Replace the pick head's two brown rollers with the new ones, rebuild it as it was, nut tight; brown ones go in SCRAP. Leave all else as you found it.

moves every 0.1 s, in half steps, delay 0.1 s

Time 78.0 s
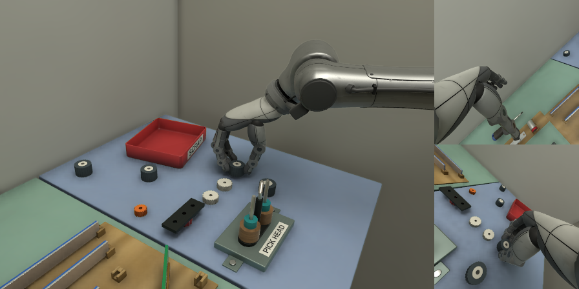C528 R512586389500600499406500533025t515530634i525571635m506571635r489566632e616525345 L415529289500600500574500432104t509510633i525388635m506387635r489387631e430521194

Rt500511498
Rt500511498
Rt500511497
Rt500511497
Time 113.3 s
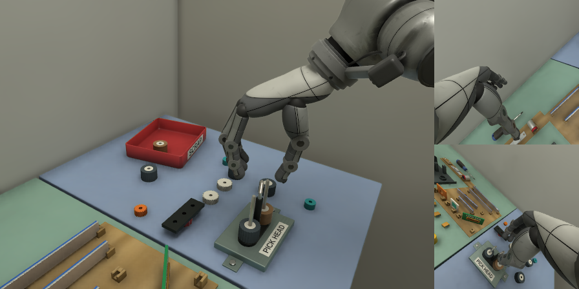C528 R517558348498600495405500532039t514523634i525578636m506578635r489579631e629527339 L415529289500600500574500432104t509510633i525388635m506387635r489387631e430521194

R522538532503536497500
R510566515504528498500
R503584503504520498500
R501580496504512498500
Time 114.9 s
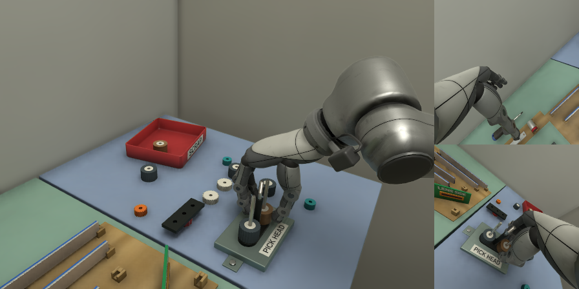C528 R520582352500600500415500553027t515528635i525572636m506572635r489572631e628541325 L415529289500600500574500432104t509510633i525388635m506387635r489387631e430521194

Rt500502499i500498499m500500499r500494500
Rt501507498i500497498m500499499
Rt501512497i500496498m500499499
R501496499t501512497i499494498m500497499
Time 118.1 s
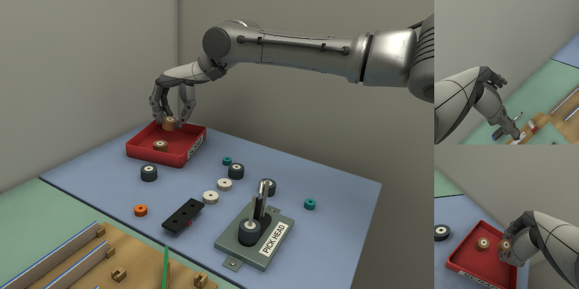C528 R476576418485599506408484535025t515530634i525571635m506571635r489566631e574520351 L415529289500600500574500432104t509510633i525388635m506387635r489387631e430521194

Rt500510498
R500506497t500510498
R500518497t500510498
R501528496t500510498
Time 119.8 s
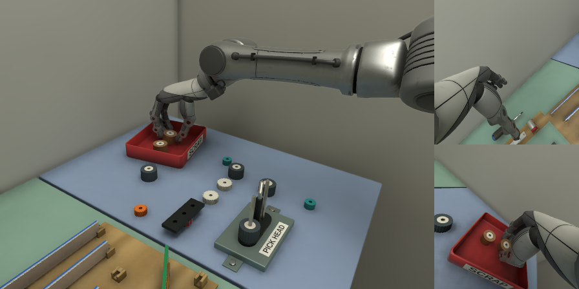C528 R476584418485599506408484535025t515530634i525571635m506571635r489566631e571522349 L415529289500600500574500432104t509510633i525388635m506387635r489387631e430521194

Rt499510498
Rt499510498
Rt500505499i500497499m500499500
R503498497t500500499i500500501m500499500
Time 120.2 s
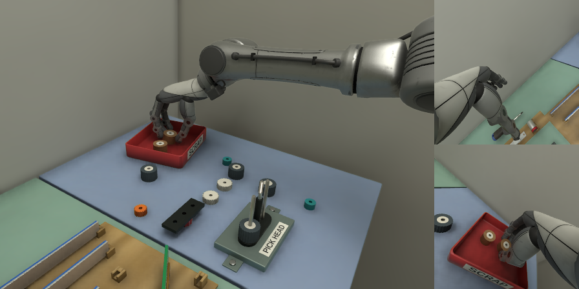C528 R476584418485599506408484535025t515530634i525571635m506571635r489566631e571522349 L415529289500600500574500432104t509510633i525388635m506387635r489387631e430521194

Ri500501500m500501500r500501500
R501498496t500499500
R501498496i500501499m500502500r500502500
Rt500499500i500501500r500502500
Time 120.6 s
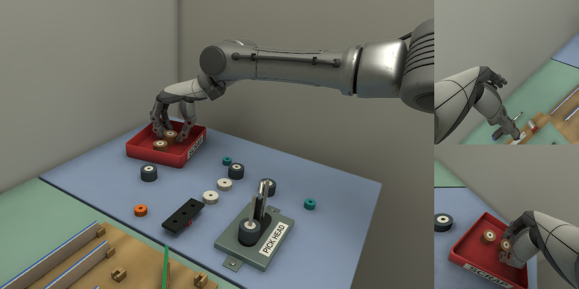C528 R476585418485599506408484535028t515528634i525572635m506573635r489567631e571522349 L415529289500600500574500432104t509510633i525388635m506387635r489387631e430521194

R501488496499500499500t499496500i500504500m500504500r500505500
R501472496498500496500
R500458489498496493500i500504500r500505500
R496448475498490493500m500502500r500506500
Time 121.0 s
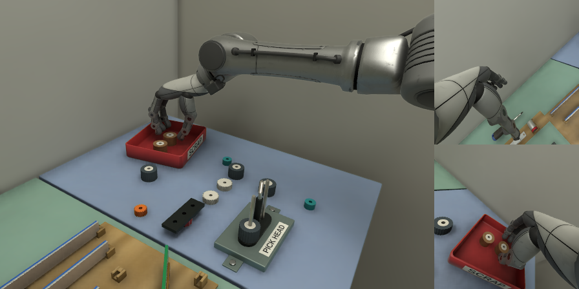C528 R476580417488599504407487534036t514524634i525576635m506576635r489572631e572520351 L415529289500600500574500432104t509510633i525388635m506387635r489387631e430521194

R491452448498482493500r500506500
R485466414498472493500
R483486396497466494500r500502500
R480500390497462494500
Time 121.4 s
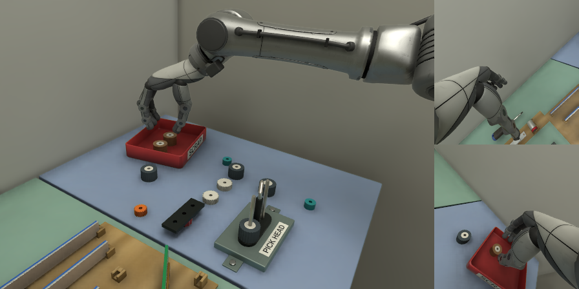C528 R473573401492600502402491516038t514524634i525577635m506578635r489578631e577520352 L415529289500600500574500432104t509510633i525388635m506387635r489387631e430521194

R483514401497466492500
R488528425497474492500
R491532451498482493500
R496526475498492493500
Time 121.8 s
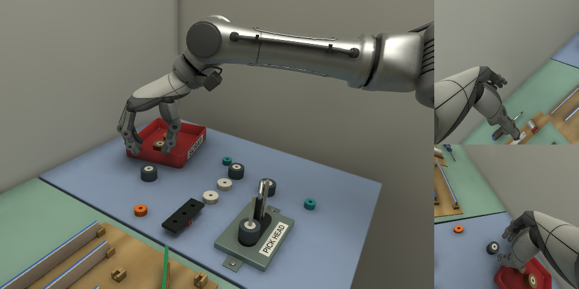C528 R470578385497600500400497497038t514524634i525577635m506578635r489578631e575522350 L415529289500600500574500432104t509510633i525388635m506387635r489387631e430521194

R500516489500498494500
R501506496
hold
hold
R501516496
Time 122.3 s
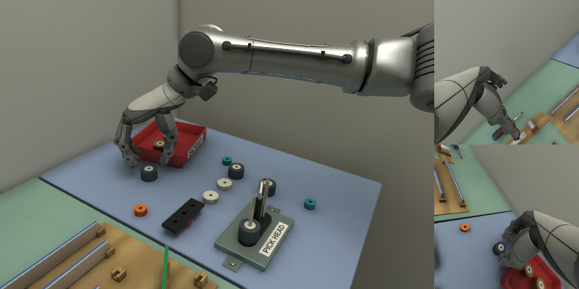C528 R470580384500600500400500496038t514524634i525577635m506578635r489578631e574522350 L415529289500600500574500432104t509510633i525388635m506387635r489387631e430521194

R500532494
R500528494
R503514497
hold
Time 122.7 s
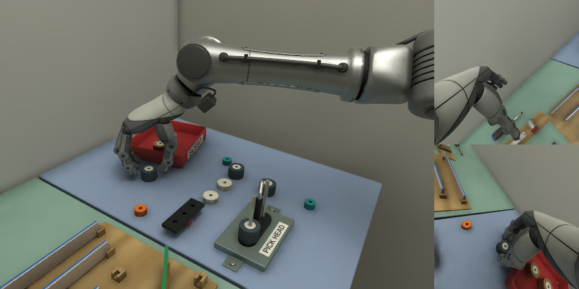C528 R469586383500600500400500496038t514524634i525577635m506578635r489578631e573524348 L415529289500600500574500432104t509510633i525388635m506387635r489387631e430521194

hold
hold
hold
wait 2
R501498499
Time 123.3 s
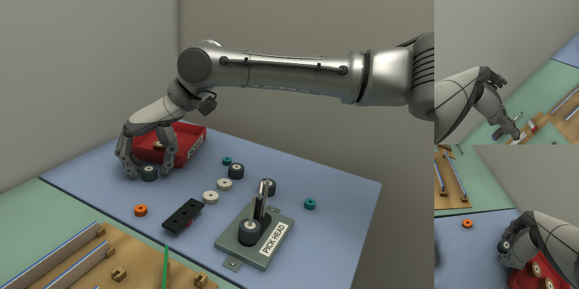C528 R470586383500600500400500496038t514524634i525577635m506578635r489578631e573525348 L415529289500600500574500432104t509510633i525388635m506387635r489387631e430521194

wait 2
Rt500501500i500498500m500499500r500498500
Rt501504500i500495500m500495500r500495500
R501498499t501508500i500495500m500492500r500495500
Rt501509501i500495500m500496501r500495500
Rt500503500i500495500m500496500r500495500
Rt500499500i500498500m500499500r500494500
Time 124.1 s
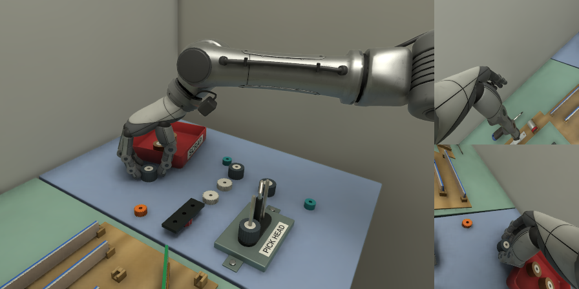C528 R470586384500600500400500496026t515530635i525573636m506572636r489572631e573524348 L415529289500600500574500432104t509510633i525388635m506387635r489387631e430521194

Rt500504498i499496499m500498499
Rt501510497i499496498m500498499
R501496499t501508498i500497499
R500484497t500508498i500495499m500497499r500498500
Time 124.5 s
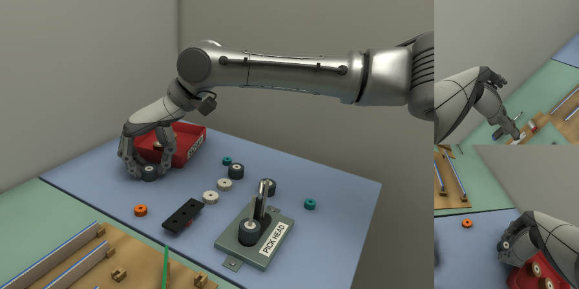C528 R470586384500600500400500496025t515530634i525572635m506571635r489567631e573524348 L415529289500600500574500432104t509510633i525388635m506387635r489387631e430521194

R503468497t500507499
R514448491500504500500t500507499
R528432482500508500500t500507499e540484519
R547430470500514500500t500508498
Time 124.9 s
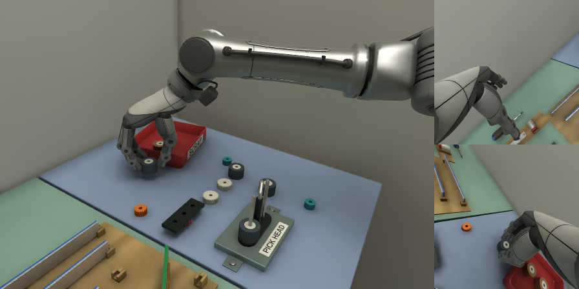C528 R471578382500600500400500498025t515530634i525571636m506571635r489565631e579522350 L415529289500600500574500432104t509510633i525388635m506387635r489387631e430521194

R565434460500522500500t501509498i499494499
R576444451499526499500t501510497i499494498m500496499
R582452448497526500500t501511497i499493498
R583462447497528500500t501511497
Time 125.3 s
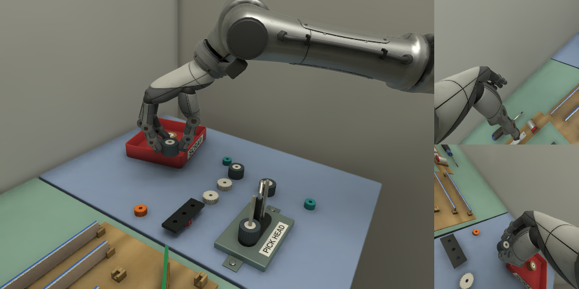C528 R485565374500600501401500514024t515530634i525571636m506571635r489565631e598523350 L415529289500600500574500432104t509510633i525388635m506387635r489387631e430521194

R585466445499530499500t501510498
R586470444499530499500t501510498
R587474445499528499500t500510498
R586480446499528499500t501511498
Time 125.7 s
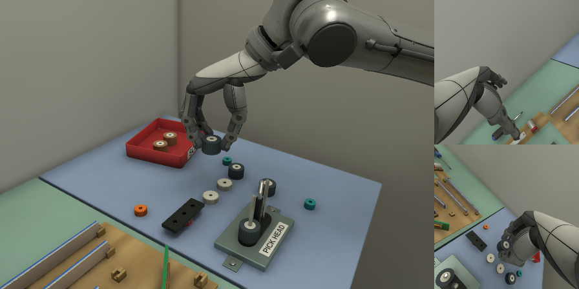C528 R503558363499600500406499535024t515530634i525571635m506571635r489565631e616526345 L415529289500600500574500432104t509510633i525388635m506387635r489387631e430521194

R578486450499526499500t501511497
R562502460500520497500t501511497
R544516470500516497500t501511497
R524520484t500510497
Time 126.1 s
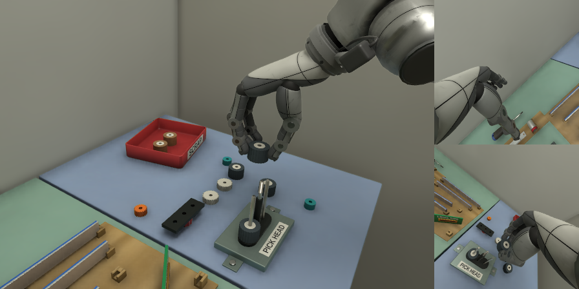C528 R518557353499600501414499551024t515531634i525571635m506571635r489565631e627529338 L416529289500600500574500432104t509510633i525388635m506387635r489387631e430521194

R508518494t500508498i499494499
R503512497499500499500t500507498i499495499m500497499
Rt500507499
Rt500507499
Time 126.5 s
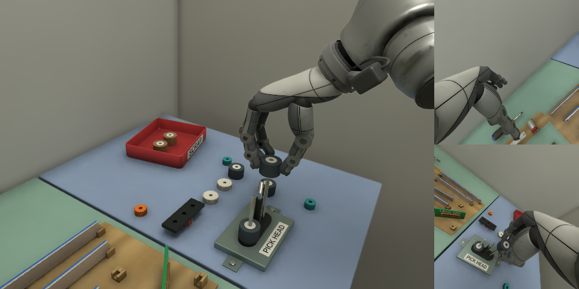C528 R520560352500600500415500553025t515530634i525571636m506571635r489565631e628530336 L415529289500600500574500432104t509510633i525388635m506387635r489387631e430521194

Rt500507499
R500498497t500508498
R499506499
R499512499
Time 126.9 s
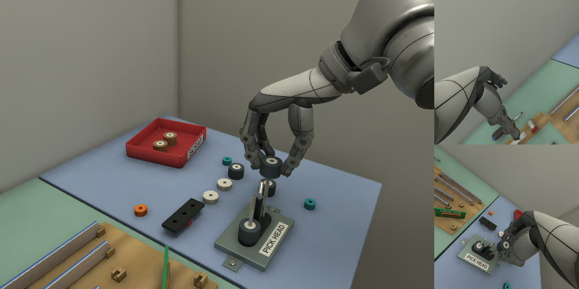C528 R520560352500600500415500553025t515530634i525571636m506571635r489565631e628531336 L415529289500600500574500432104t509510633i525388635m506387635r489387631e430521194

R499512499
R501510499
R501510499
R501510499t500507498
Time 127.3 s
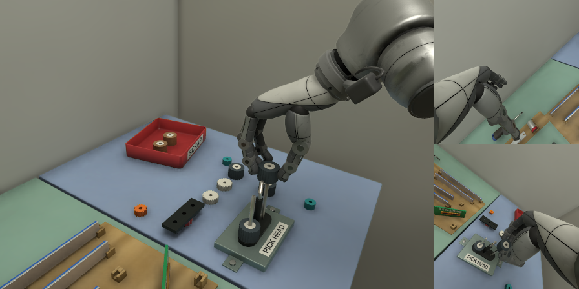C528 R520563352500600500415500553025t515530634i525571636m506571635r489565631e628532335 L415529289500600500574500432104t509510633i525388635m506387635r489387631e430521194

Rt500507498
Rt500507498
R500498497t500508499
Rt500508499
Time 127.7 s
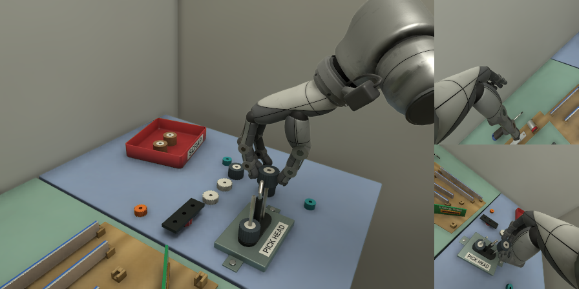C528 R520564352500600500415500553025t515530634i525571636m506571635r489565631e628532334 L415529289500600500574500432104t509510633i525388635m506387635r489387631e430521194

R500500497t500508499
R501508499t500508498i500496499
R501522499t500508498
R501540499t500508498
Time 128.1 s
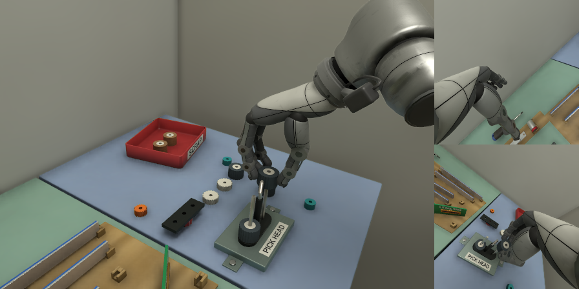C528 R520566352500600500415500553025t515530634i525571636m506571635r489565631e629533333 L415529289500600500574500432104t509510633i525388635m506387635r489387631e430521194

R501556499t500508498
R500556497t500508498
R501546496t500508498
R500532497t500508498
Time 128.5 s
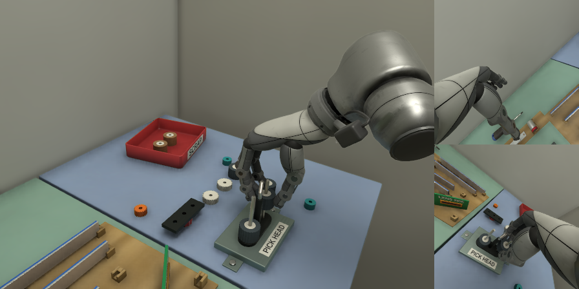C528 R520577352500600500415500553025t515530634i525571636m506571635r489565631e629537328 L415529289500600500574500432104t509510633i525388635m506387635r489387631e430521194

R501520499t500507498
Rt500508498
Rt500508498
Rt500508498
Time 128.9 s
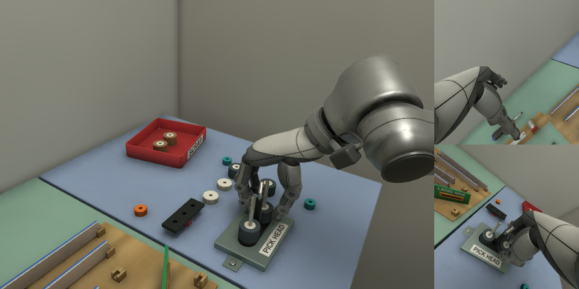C528 R520581352500600500415500553025t515530634i525571636m506571635r489565631e629538327 L415529289500600500574500432104t509510633i525388635m506387635r489387631e430521194

Rt500507498
Rt500506499i499497499m500498499
R500500497t500502500i500499500m500499500
R500502497t500499500i500501500m500501500
R501502499r500501500
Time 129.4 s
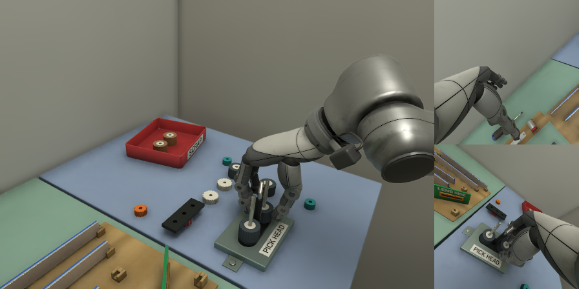C528 R520581352500600500415500553026t515529634i525571636m506571635r489565631e629539327 L415529289500600500574500432104t509510633i525388635m506387635r489387631e430521194

Rt500499500i500501500m500501500r500502500
Ri500501500m500501500
R500496497t500497500i500503500m500503500r500504500
R500482497t499495500i500506500m500506500r500508500
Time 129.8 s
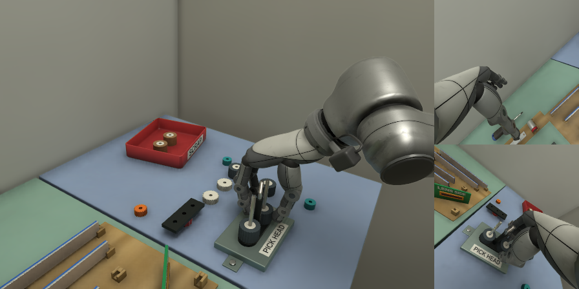C528 R520582352500600500415500553029t515528634i525573636m507572635r489567631e629539327 L415529289500600500574500432104t509510633i525388635m506387635r489387631e430521194

R501464499t499496500i500505500r500510500
R501436499r500508500
R501414499501500501500
R507412501501498501500r500502500
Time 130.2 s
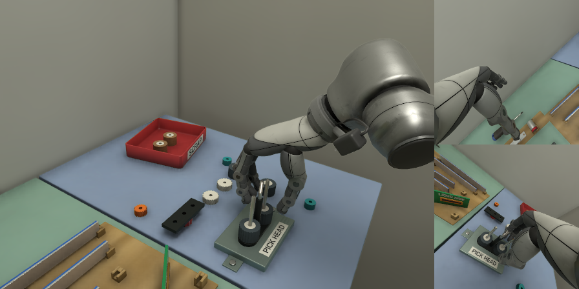C528 R520572352499600500415500553038t514524634i525578636m507578636r489577631e629535331 L415529289500600500574500432104t509510633i525388635m506387635r489387631e430521194

R517428508500496500500
R543454524500488500500
R568480539500482500500
R581506546500480500500
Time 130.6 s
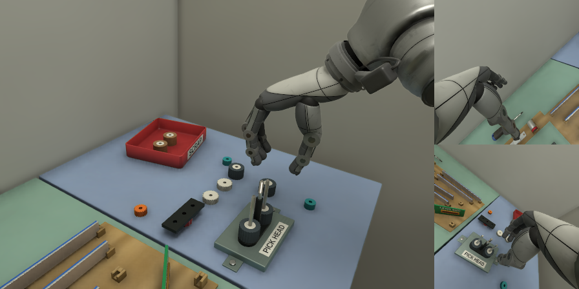C528 R526559356499600501412499547039t514523634i525578636m507578636r489578631e639522336 L415529289500600500574500432104t509510633i525388635m506387635r489387631e430521194

R578532546500480500500
R562562536500484500500
R542582526500488500500
R524582512
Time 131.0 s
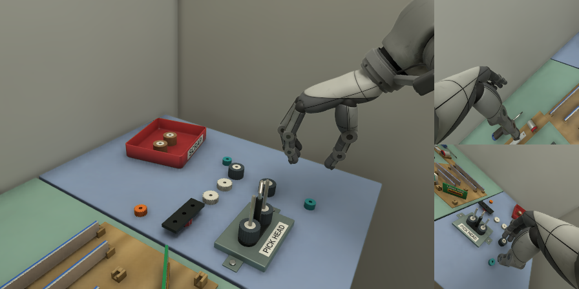C528 R541569365499600500406499535039t514523634i525578636m507578636r489578631e650515333 L416528289500600500574500432104t509510633i525388635m506387635r489387631e430521194

R511568502501498501500
R504548498
R503526497
R500510497
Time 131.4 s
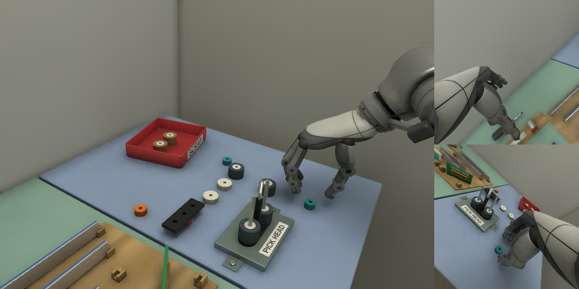C528 R543582367498600500406498533039t514523634i525578636m507578636r489578631e650520329 L415529289500600500574500432104t509510633i525388635m506387635r489387631e430521194

R500502497
hold
hold
R500510497t500502500i500497500m500498500r500498500
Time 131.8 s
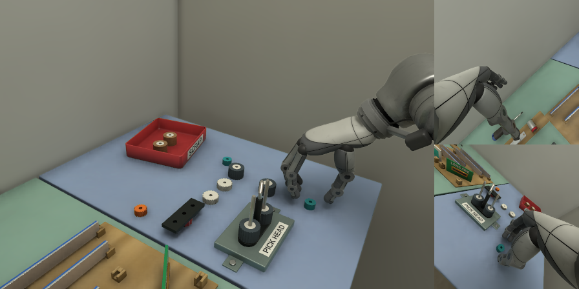C528 R543583367498600500406498533039t514523634i525578636m507578636r489578631e650520329 L415529289500600500574500432104t509510633i525388635m506387635r489387631e430521194

R498520496t501506500i500493500m500494500r500495500
R498518496t501509500i500490500m500491500r500491500
R500508497t502510500i500489500m500489500r500490500
Rt502511500i499493499m500489499r500489500
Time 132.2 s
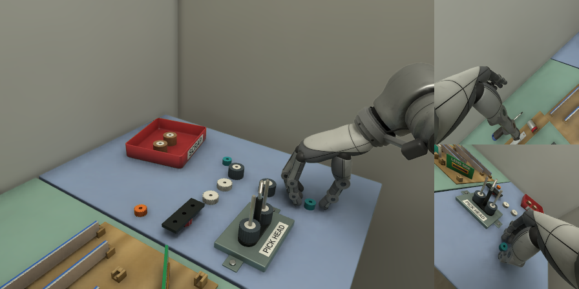C528 R543587367498600500406498533021t515532634i525569636m507569636r489570631e649522328 L415529289500600500574500432104t509510633i525388635m506387635r489387631e430521194

Rt501506500i499493499m500494499r500495500
Rt500501500m500496500r500495500
Rt500502499i500497500m500500499r500495500
R501500499i500499499
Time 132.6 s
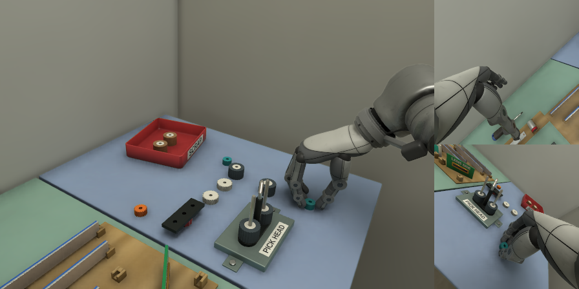C528 R543587366498600500406498533014t516534635i525564636m507564636r489562632e649522328 L415529289500600500574500432104t509510633i525388635m506387635r489387631e430521194

hold
Rt500503499
R500496497
R500486497
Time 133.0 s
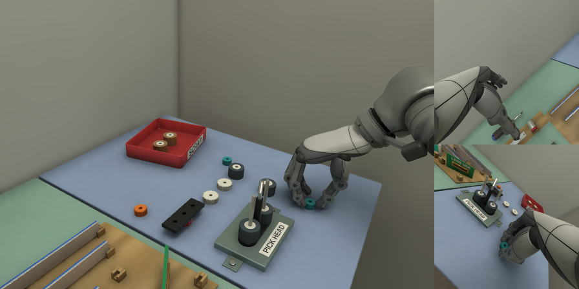C528 R543587366498600500406498533014t516535634i525565635m507565635r489559631e649522328 L415529289500600500574500432104t509510633i525388635m506387635r489387631e430521194

R500470497
R500450497
R498436496
R493430493500502500500
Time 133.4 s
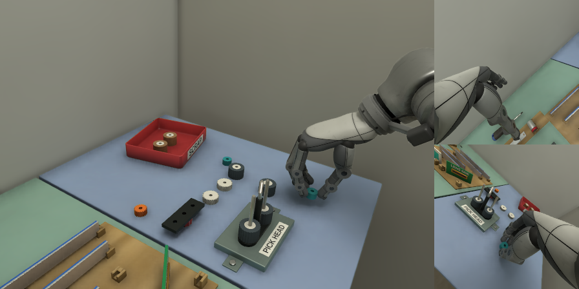C528 R543578366498600501406498533014t516535634i525565635m507565635r489559631e651517330 L415529289500600500574500432104t509510633i525388635m506387635r489387631e430521194

R487428490
R481428485500504500500
R474434481500508500500
R460444473500512500500
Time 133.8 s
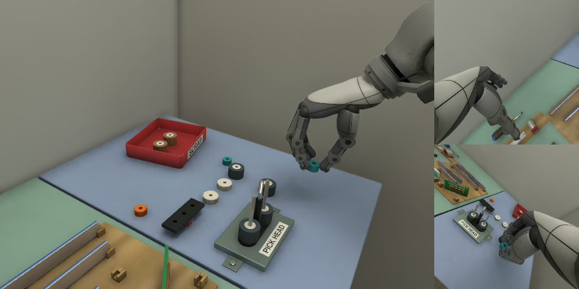C528 R539563364498600501407498537014t516535634i525565635m507565635r489559631e650513334 L415529289500600500574500432104t509510633i525388635m506387635r489387631e430521194

R444456464500514500500
R434472457500516500500
R432488455500518500500
R442502462500516500500
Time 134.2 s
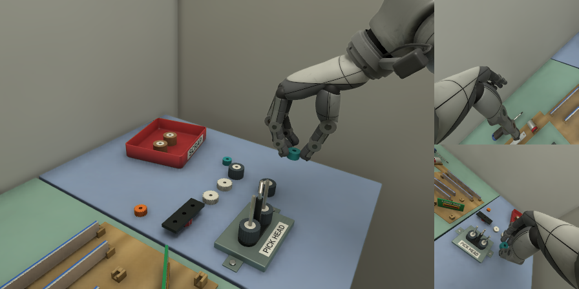C528 R526557356498600501412498548014t516535634i525565635m507565635r489559631e636524337 L415529289500600500574500432104t509510633i525388635m506387635r489387631e430521194

R459512470500510500500
R478518482500506500500
R494516492
R501508499
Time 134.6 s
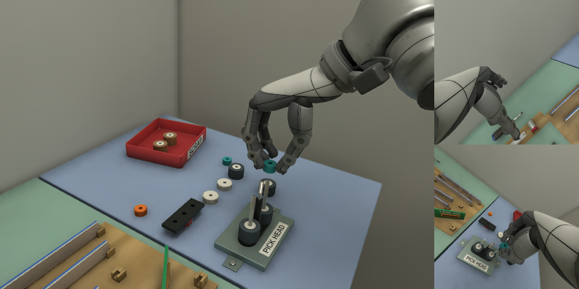C528 R520560352499600501415498553014t516535634i525565635m507565635r489559631e629531335 L415529289500600500574500432104t509510633i525388635m506387635r489387631e430521194

hold
hold
hold
R501508499
R501514499
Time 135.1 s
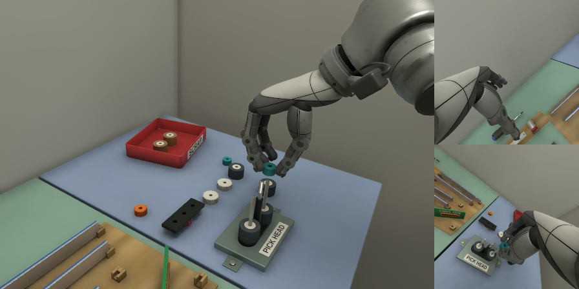C528 R520561352499600501415498553014t516535634i525565635m507565635r489559631e629531335 L415529289500600500574500432104t509510633i525388635m506387635r489387631e430521194

R501514499
R500510497
R500510497
R501510499
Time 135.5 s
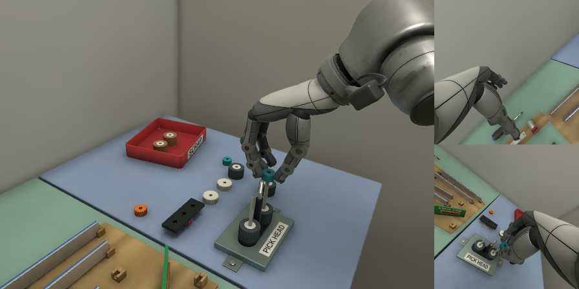C528 R520564352498600501415498553014t516535634i525565635m507565635r489559631e629532334 L415529289500600500574500432104t509510633i525388635m506387635r489387631e430521194

hold
hold
hold
R500510497
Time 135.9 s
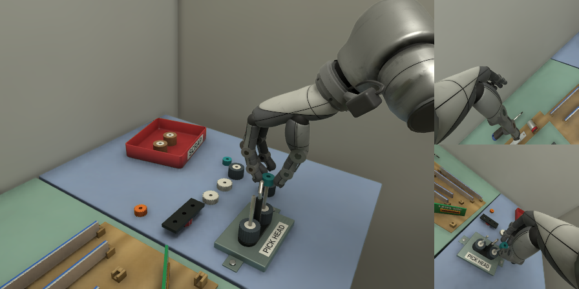C528 R520565352499600501415498553014t516535634i525565635m507565635r489559631e630532333 L415529289500600500574500432104t509510633i525388635m506387635r489387631e430521194

R500526497
R501540499
R501546499
R500538497
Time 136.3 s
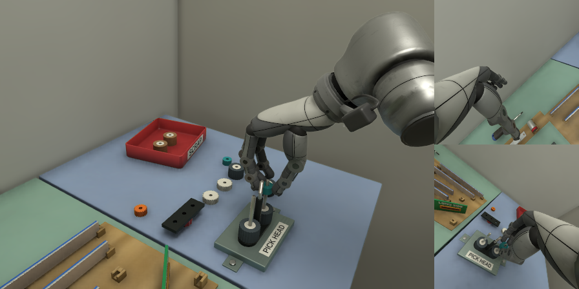C528 R520572352499600501415498553014t516535634i525565635m507565635r489559631e630536330 L415529289500600500574500432104t509510633i525388635m506387635r489387631e430521194

R500524497
hold
R501500499
hold
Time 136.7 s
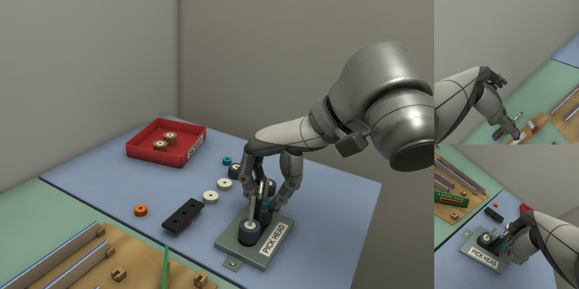C528 R520577352499600501415498553014t516535634i525565635m507565635r489559631e630537329 L415529289500600500574500432104t509510633i525388635m506387635r489387631e430521194

hold
R500500497t500502499m500499500
R500502497t500501500i500499500m500499500
R501502499t500499500i500501500m500501500
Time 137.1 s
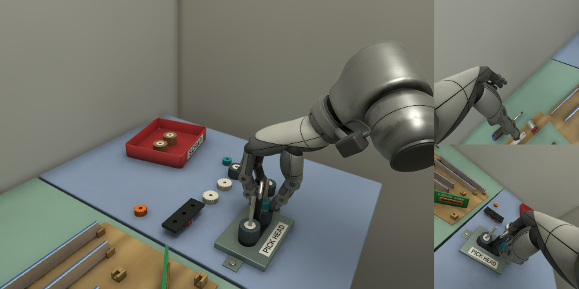C528 R520577352499600501415498553014t516535634i525565635m507565635r489559631e630537328 L415529289500600500574500432104t509510633i525388635m506387635r489387631e430521194

Rr500501500
Rt500499500i500502500m500502500r500502500
R500496497t500499500m500502500
R500484497t499497500i500503500m500504500r500504500
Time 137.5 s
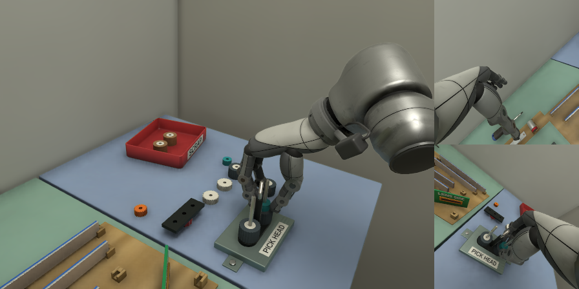C528 R520577352499600501415498553017t516534634i525567635m507567635r489561631e630537328 L415529289500600500574500432104t509510633i525388635m506387635r489387631e430521194

R501466499t499493500i500507500m500507500r500510500
R501440499t499492500i500509500m500509500r500514500
R500424500
R498430511500498500500i500504500r500508500
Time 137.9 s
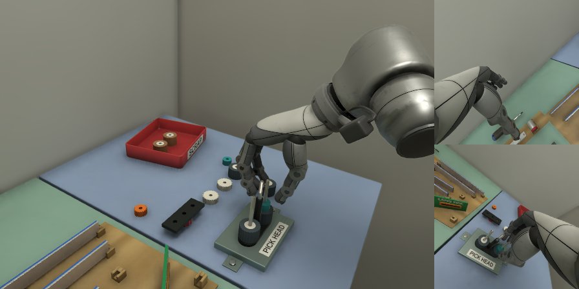C528 R520568352498600501415498553032t515527634i525574635m507575635r489572631e629533333 L415529289500600500574500432104t509510633i525388635m506387635r489387631e430521194

R492446531500496500500
R485472560500492500500t500499500
R477494586500488500500
R473512598500486500500
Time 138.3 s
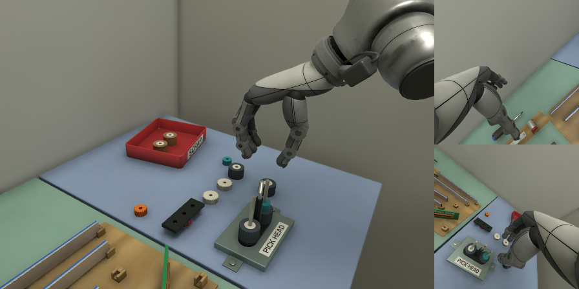C528 R518559362498600501413498549036t514525634i525577635m507577635r489578631e626526341 L415529289500600500574500432104t509510633i525388635m506387635r489387631e430521194

R475522603500486500500
R475532600501488501500
R475540597501488501500
R476550587501488501500
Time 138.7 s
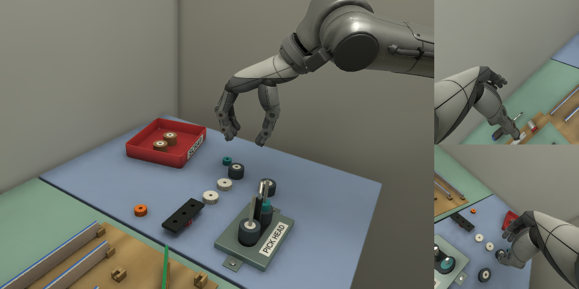C528 R512565384499600500408499540036t514525634i525577635m507577635r489578631e618521348 L415529289500600500574500432104t509510633i525388635m506387635r489387631e430521194

R481558576501490501500
R486562553501494501500
R492558531504496501500
R498544511
